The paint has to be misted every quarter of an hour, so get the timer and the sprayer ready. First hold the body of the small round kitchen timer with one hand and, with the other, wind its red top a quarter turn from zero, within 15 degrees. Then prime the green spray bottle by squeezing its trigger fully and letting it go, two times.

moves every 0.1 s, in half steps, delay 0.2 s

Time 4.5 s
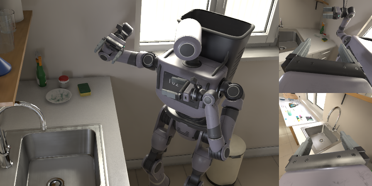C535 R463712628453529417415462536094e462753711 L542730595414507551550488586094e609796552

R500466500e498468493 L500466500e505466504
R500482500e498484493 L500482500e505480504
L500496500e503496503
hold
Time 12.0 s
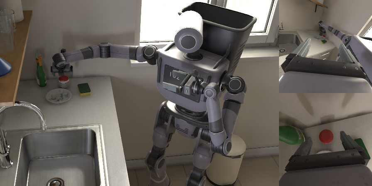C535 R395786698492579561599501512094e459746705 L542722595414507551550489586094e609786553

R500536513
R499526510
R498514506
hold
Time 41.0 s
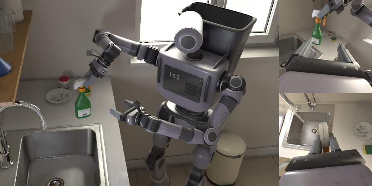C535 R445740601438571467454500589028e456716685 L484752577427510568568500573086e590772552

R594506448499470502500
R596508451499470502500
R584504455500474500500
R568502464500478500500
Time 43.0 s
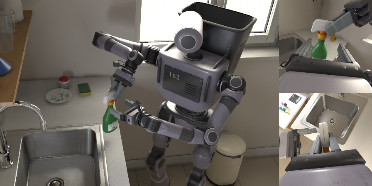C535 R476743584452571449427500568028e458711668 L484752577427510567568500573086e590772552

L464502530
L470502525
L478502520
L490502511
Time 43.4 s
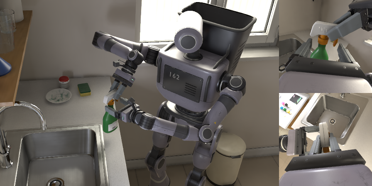C535 R476743584452571448426500568028e458711668 L476752583427510568568500573086e583770556

hold
hold
hold
L500500500500500500460
L500500500500500500460
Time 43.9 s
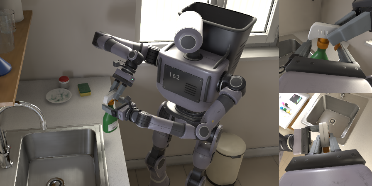C535 R476743584452571448426500568028e458711668 L474753584427511567568500573086e582769557

L500498500500500500460
hold
L502500501500500500460
L500498500502500501490
L501498498500500500490
L500498500500500500490
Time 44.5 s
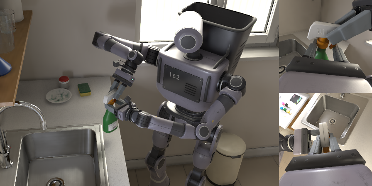C535 R476743584452571448426500568028e458711668 L474753585427511568568500573052e582770557

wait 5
L500498500500500500528
hold
hold
hold
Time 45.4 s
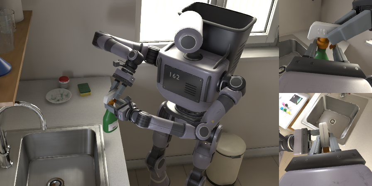C535 R476743584452570448427500568028e458711668 L474753585427511568568501573052e582770557

hold
R500494500
hold
hold
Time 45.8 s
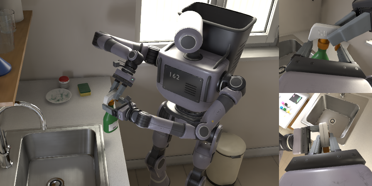C535 R476743584452571448426500568028e458711668 L474753584427510568568501573080e582769557

L502500501500500500460
L502500501500500500460
L500500500500500500460
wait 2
L498500495500498500460
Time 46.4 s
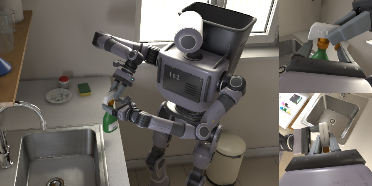C535 R476743584452571448426500568028e458711668 L474753585427511568568500573075e582769557

L501496498503498499490
L501498498503498499490
L501498498500500500490
L501498498500500500500
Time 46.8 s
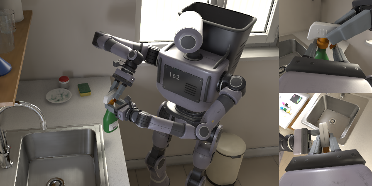C535 R476743584452571448426500568028e458711668 L474753585427511568568501573052e582770557

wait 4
L500498500503500499534
hold
hold
hold
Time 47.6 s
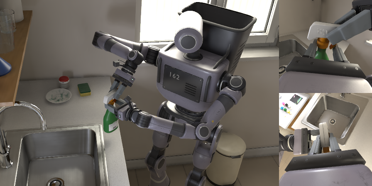C535 R476743584452571448426500568028e458711668 L474753585427511568568501573052e582769557

hold
L499500502500500500500
L509498493
L524496479
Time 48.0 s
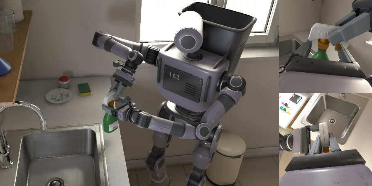C535 R476743584452571448426500568028e458711668 L474753584427510568568500573086e582769557

R489496507499504502500e500496511 L543492462498500499500
R467494522499508502500e498500531 L558488448497500497500
R440490538500516500500 L562476443493500491500
R417490549500524500500 L558462448484500484500
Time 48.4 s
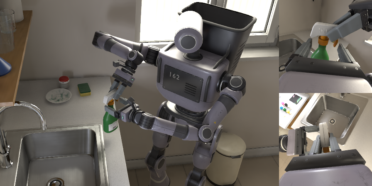C535 R474743585451571449428500569028e457711671 L481751578427511567568500573086e589770551

R405488553499530502500 L549460458481500481500
R402486555497532501500 L535466468484500484500
R400486556498534499500e501516547 L522476480489502490500
R400488554499534502500e502510543 L509490493
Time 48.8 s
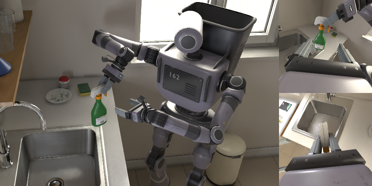C535 R458742594444571458440500580028e456714680 L491744568428524565567500574086e595763544

R402486555499532502500
R405486553500532500500
R404486555500532500500
R405488558499532502500
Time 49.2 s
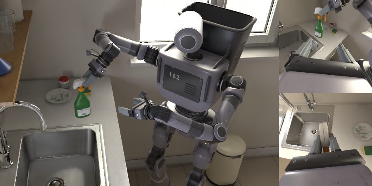C535 R436740607435571473462500592028e456718690 L494741566430531565568500573086e596758541

R410490564497534501500
R413492567499536502500
R415492572499538502500e504500514
R420494576499538502500
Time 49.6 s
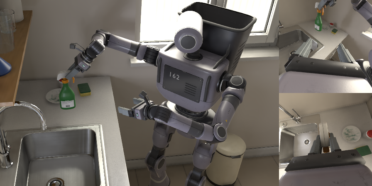C535 R412738622430571493490500599028e456721694 L494741566430531565568501573086e596758541

R428496579499538502500
R436500579499536502500
R441500583499536502500
R447502585500538500500
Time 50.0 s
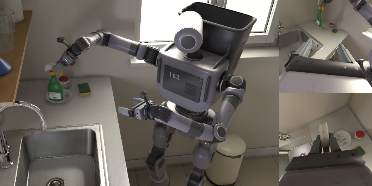C535 R397738637430571511515500599028e457721696 L494741566430531565568501573086e596758541

R451504586500538500500
R458506585499538502500
R461506588499538502500
R461508588500538500500
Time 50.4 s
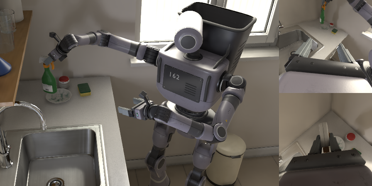C535 R383739659438571532546500589028e457723697 L494741566430531565568501573086e596758541

R461508588502536501500e496490486
R461508586501536503500
R458518585499534502500
R451538578500526500500
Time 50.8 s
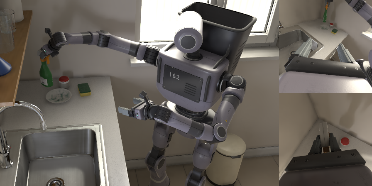C535 R375742677448571547567500574028e457723696 L494741566430531565568501573086e596758541

R453552562502516501500
R462556542
R475550523
R488534509500500500500
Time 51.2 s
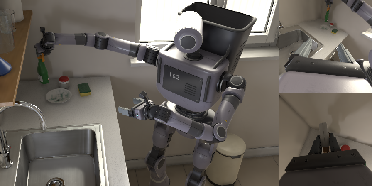C535 R365750695459571557581500559028e455724688 L494741566430531565568501573086e596758541

R497520497
hold
hold
R498502499
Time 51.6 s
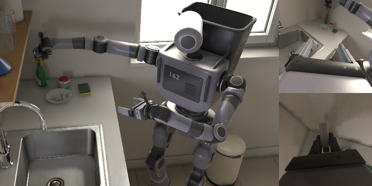C535 R362758698459571558581500558028e454727685 L494741566430531565568501573086e596758541

hold
hold
R500498500
hold
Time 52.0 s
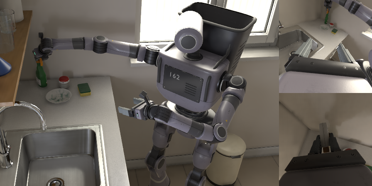C535 R362758698459570558581500558028e454727685 L494741566430531565568501573086e596758541

R500498500499500502500
hold
R500498500500500500500
hold
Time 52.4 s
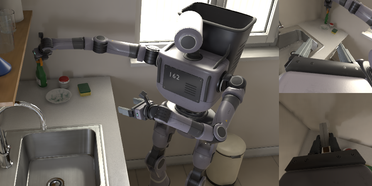C535 R362758698458570558581500558028e454727686 L494741566430531565568501573086e596758541

R501498498499500502500
hold
hold
hold
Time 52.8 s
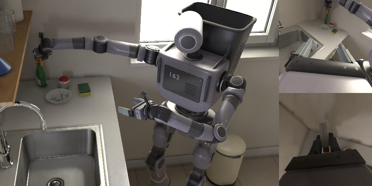C535 R362758698458570558581501558028e454727686 L494741566430531565568501573086e596758541

R500500500500500500540
R500500500500500500540
R500500500500500500540
R500500500500500500533
hold
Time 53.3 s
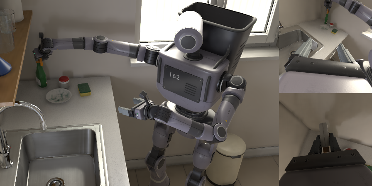C535 R362758698458570558581501558052e454727686 L494741566430531565568501573086e596758541

hold
R503494497
R512480485499498497500
R521462469499496497500
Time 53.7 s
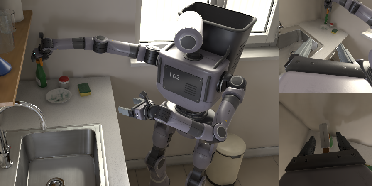C535 R362758698458570558581501558070e454727686 L494741566430531565568501573086e596758541

R534446452499496497500
R544446441497492497500
R553462427494484494500
R558480421491480490500
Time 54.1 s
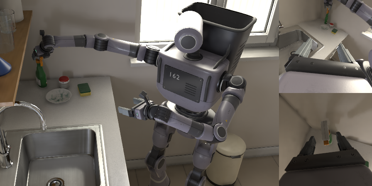C535 R366751691458571556580500560070e455724689 L494741566430531565568501573086e596758541

R560490415489476488500
R556494420491476490500
R546496436493482491500
R532500456494488494500
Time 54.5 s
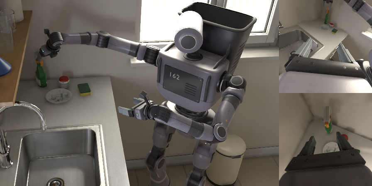C535 R378745674455577545570500571070e456723694 L494741566430531565568501573086e596758541

R515502476495494496500
R504502495499498497500
hold
hold
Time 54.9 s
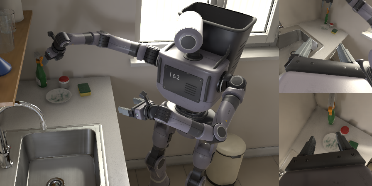C535 R386744664454581537563501578070e456723694 L494741566430531565568501573086e596758541

hold
hold
hold
hold
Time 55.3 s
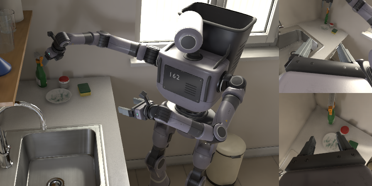C535 R386744664454581537563500578070e456723694 L494741566430531565568501573086e596758541

hold
hold
hold
hold
